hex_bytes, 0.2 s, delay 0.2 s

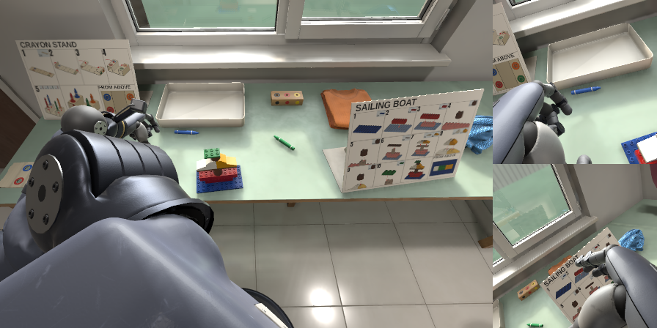R 369 219 190, -53 53 66, 77 -3 64, 96, tips 15 -12 123, 21 106 124, 4 106 125, -13 107 122, -28 104 102. L -249 498 438, 35 93 6, 21 -1 -98, 37, tips 15 -12 112, 15 -83 114, 6 -44 74, -10 -40 66, -21 -39 59. Base. Head 49 54. Camera 1455, 0 81 58, 100 0 0

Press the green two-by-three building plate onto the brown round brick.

80080080080080080000080080080080080080080080080080080080080080080073E79775C8298917F8892800820826800800800800800800800800800800800800800800800800800
